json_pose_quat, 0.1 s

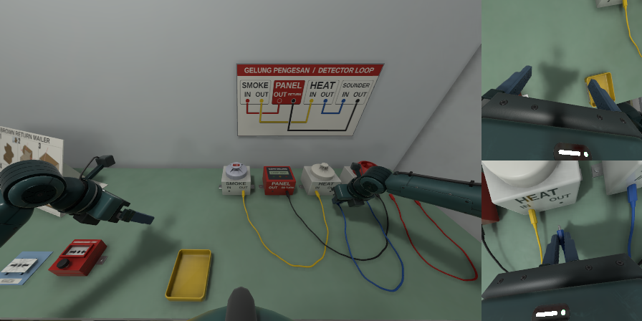R 544 -379 51, 43 0 -90, 1 -100 1, 12. L 396 294 176, 42 -19 -89, -43 -90 0, 110. Base. Head 0 35. Camera 117 0 540, 82 0 -57, 0 -100 0
{"right": {"position": [0.544, -0.379, 0.051], "rotation": [0.002, 0.976, 0.004, 0.218], "gripper": 0.012}, "left": {"position": [0.396, 0.294, 0.176], "rotation": [0.050, 0.948, -0.214, 0.232], "gripper": 0.110}, "base": [0.000, 0.000, 0.000], "head": [0.001, 0.609]}

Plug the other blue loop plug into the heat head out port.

{"right": {"position": [0.563, -0.378, 0.038], "rotation": [0.003, 0.976, 0.004, 0.220], "gripper": 0.000}, "head": [0.003, 0.609]}
